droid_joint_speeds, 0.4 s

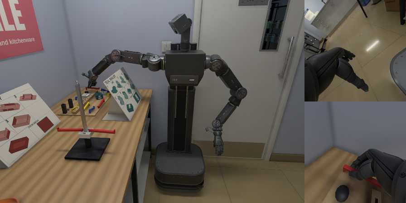R joints 61 114 -138 51 96 -37 142, -167 -844 854, 1 -50 -87, -100 -2 0, 7, tips 14 28 105, 18 48 106, 5 47 104, -8 34 55, -18 33 50. L joints -14 47 -67 83 -58 -40 123, 170 268 468, 0 0 -100, -100 0 0, 81, tips 13 10 103, 18 -89 104, 3 -90 105, -11 -90 102, -24 -88 86. Torso joints 667. Base. Camera 1370 -94 1386, -91 -10 -39, -10 99 -2

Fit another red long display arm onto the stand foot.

[-0.74, 0.32, 0.87, 0.69, -0.35, -0.13, 0.10, 1.00, 0.000, 0.000, 0.000, 0.000, 0.000, 0.000, 0.000, 0.000, 0.000, 0.000, 0.000, 0.000, 0.000, 0.000, 0.000, 0.00, 0.00, 0.00, 0.00, 0.00, 0.00, 0.00, 0.00, 0.000, 0.000, 0.000, 0.000, 0.000, 0.000, 0.000, 0.000, 0.000, 0.000, 0.000, 0.000, 0.000, 0.000, 0.000, 0.000, 0.000, 0.000, 0.000]
